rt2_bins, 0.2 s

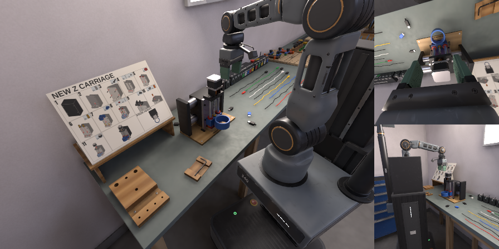R 52 -341 343, 0 -1 -100, 95 32 -1, 68. Base. Camera 509 241 637, -30 -74 -61, -90 43 -8

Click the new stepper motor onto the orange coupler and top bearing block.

0 123 143 128 128 128 128 71 128 128 128
